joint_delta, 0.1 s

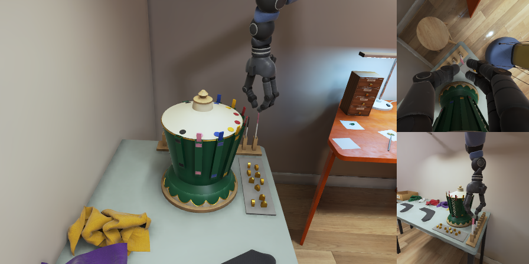R joints 120 33 -128 108 -68 21 -9, 721 -228 214, -9 -6 -99, -98 21 8, 13, tips 0 -18 176, 15 17 178, -15 17 178. Torso joints 718. Base. Camera 371 604 619, 51 -69 -52, -79 -61 3

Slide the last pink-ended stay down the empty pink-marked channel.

R489499500501505489504501t500500500i500500500m500500500 B500500500
